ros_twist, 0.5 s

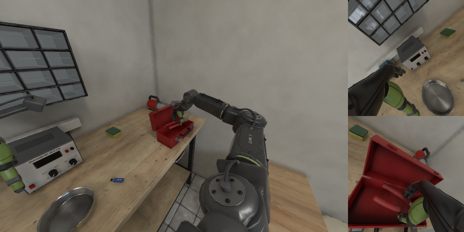R 410 -657 109, -3 1 -100, 90 -44 -3, 43, tips 15 18 124, 24 75 125, 6 75 125, -10 42 56, -22 42 51. L 492 -27 251, 0 0 -100, -100 0 0, 96, tips 15 12 123, 21 -106 124, 4 -106 125, -13 -107 122, -28 -104 102. Camera 71 -81 500, 48 -75 -46, -84 -54 0

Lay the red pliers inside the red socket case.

right_twist: {linear: {x: 0.002, y: 0.010, z: -0.103}, angular: {x: 0.00, y: 0.00, z: 0.02}}
right_gripper: {position: 0.028}
right_thumb: {thumb_x: 0.000, thumb_y: 0.000, thumb_z: 0.000}
right_index: {index_x: 0.000, index_y: 0.000, index_z: 0.000}
right_middle: {middle_x: 0.000, middle_y: 0.000, middle_z: 0.000}
right_ring: {ring_x: 0.000, ring_y: 0.000, ring_z: 0.000}
right_little: {little_x: 0.000, little_y: 0.000, little_z: 0.000}
left_twist: {linear: {x: 0.000, y: 0.000, z: 0.000}, angular: {x: 0.00, y: 0.00, z: 0.00}}
left_gripper: {position: 0.096}
left_thumb: {thumb_x: 0.000, thumb_y: 0.000, thumb_z: 0.000}
left_index: {index_x: 0.000, index_y: 0.000, index_z: 0.000}
left_middle: {middle_x: 0.000, middle_y: 0.000, middle_z: 0.000}
left_ring: {ring_x: 0.000, ring_y: 0.000, ring_z: 0.000}
left_little: {little_x: 0.000, little_y: 0.000, little_z: 0.000}
